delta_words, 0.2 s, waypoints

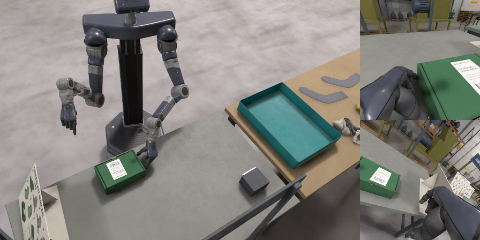R -442 1293 955, 4 98 -20, 22 -21 -95, 42, tips 15 8 124, 15 86 126, 7 44 74, -10 40 66, -21 39 60. L -83 1486 880, -52 79 -32, -53 0 85, 61, tips 15 5 124, 15 -99 126, 6 -44 75, -10 -40 66, -22 -39 59. Base. Camera 1528, 7 77 63, 100 -9 0

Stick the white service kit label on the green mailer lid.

R down 1 near 1 tipaway 0 close 1t500499500i500500500m500500499r500500500l500500500 L left 74 near 50 tipaway 0 close 2t501499501i501501500m500500500r500500499l500500500 B500500500
